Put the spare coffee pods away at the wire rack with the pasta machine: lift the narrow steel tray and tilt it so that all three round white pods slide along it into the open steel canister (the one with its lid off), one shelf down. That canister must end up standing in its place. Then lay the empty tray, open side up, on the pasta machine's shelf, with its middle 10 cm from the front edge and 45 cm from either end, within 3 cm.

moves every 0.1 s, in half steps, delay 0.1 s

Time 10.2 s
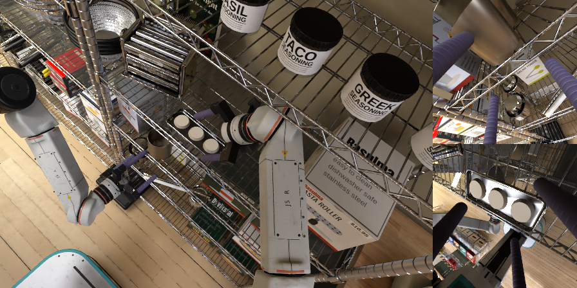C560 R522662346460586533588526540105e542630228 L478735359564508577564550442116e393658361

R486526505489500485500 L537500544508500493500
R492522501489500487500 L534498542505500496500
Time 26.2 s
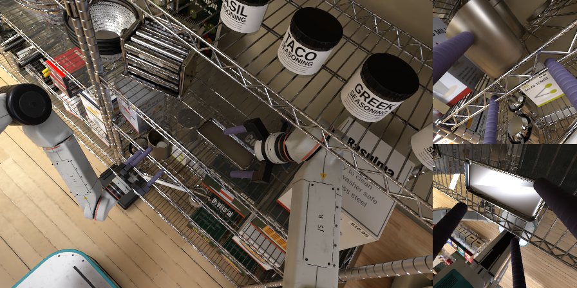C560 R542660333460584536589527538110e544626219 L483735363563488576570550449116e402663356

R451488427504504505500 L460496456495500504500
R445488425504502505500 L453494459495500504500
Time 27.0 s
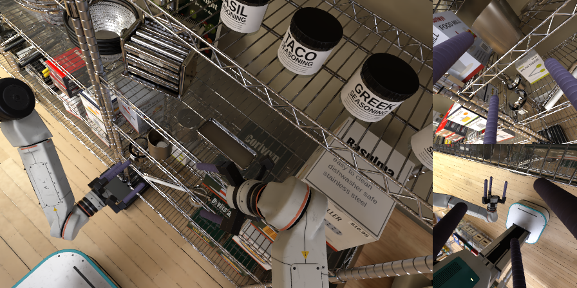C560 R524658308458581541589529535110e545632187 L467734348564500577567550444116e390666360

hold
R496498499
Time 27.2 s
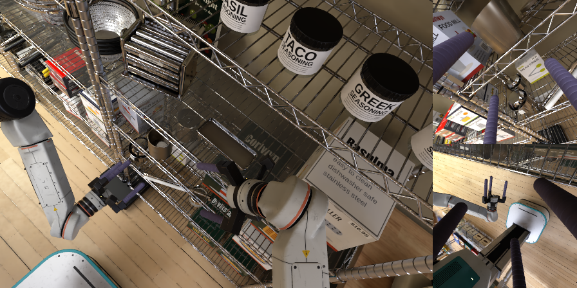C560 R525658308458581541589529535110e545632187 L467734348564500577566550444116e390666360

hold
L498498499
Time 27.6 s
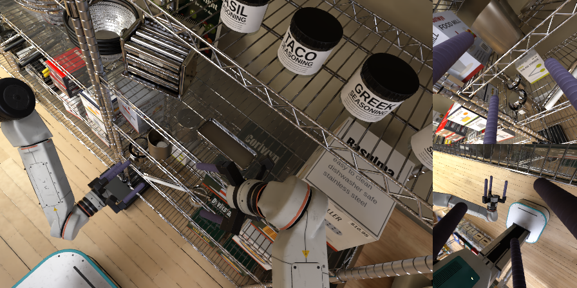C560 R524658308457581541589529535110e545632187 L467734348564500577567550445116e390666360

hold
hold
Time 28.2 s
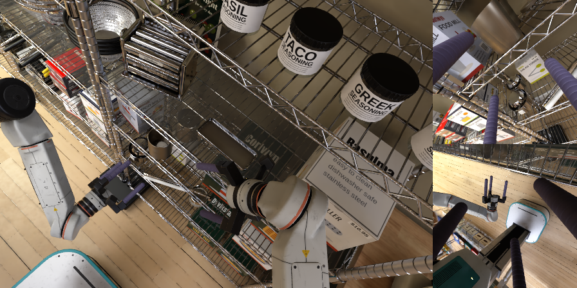C560 R524658308457581541589529535110e545632187 L467734348564500577567550445116e390666360

hold
hold
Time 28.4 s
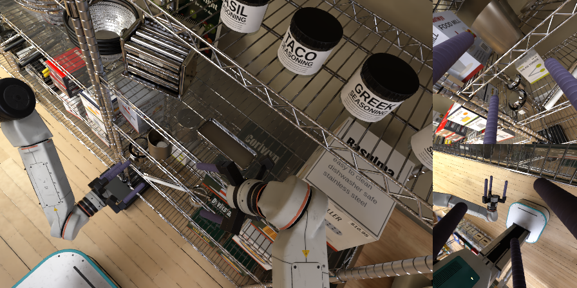C560 R524658308457581541589529535110e545632187 L467734348564500577567550445116e390666360

done
